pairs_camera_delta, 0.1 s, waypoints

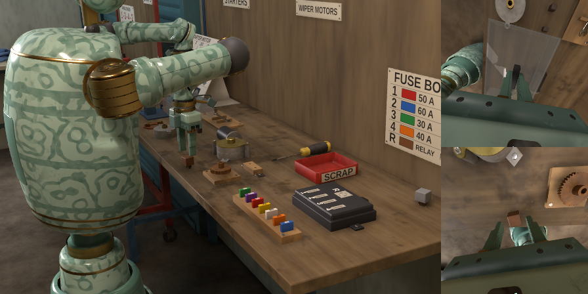R -99 7 1669, 5 95 32, 55 24 -80, 48. L -111 -167 1844, 5 95 32, 92 -17 35, 11. Base. Camera 1444, -5 -95 -32

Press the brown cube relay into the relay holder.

R: position x=+2 y=+29 z=+9 rotation rx=+0.0 ry=-0.7 rz=-0.2 | L: position x=+1 y=+0 z=-1 grip=-11 | base forward=+0 left=+0 turn_left=+0.0
